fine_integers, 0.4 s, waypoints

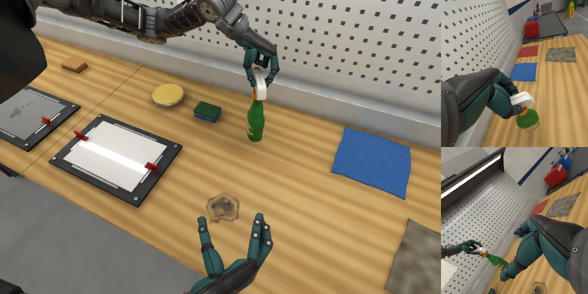R 622 44 257, -49 86 -12, 87 49 0, 91, tips 15 -7 124, 21 97 127, 4 101 126, -13 101 122. L 511 422 275, 14 -21 -97, -83 -56 1, 18, tips 15 -30 124, 24 -63 125, 6 -63 125, -10 -43 55. Camera 698 -106 701, -32 52 -79, 87 49 -3
62154,4354,25727,-8850,-15145,-7827,9150,1470,-741,12419,2094,9749,12669,375,10068,12567,-1259,10149,12209,51089,42170,27482,26535,-13978,3325,1823,1544,-2955,12415,2362,-6261,12548,638,-6295,12508,-987,-4348,5532

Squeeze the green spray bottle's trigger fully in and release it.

62194,4386,25758,-8845,-15147,-7831,9161,1478,-729,12423,2121,10205,12498,381,10086,12566,-1253,10167,12206,50590,46302,27484,28684,-9995,3618,382,1925,-5655,11337,2143,-4676,11957,564,-5081,11911,-984,-4303,5571
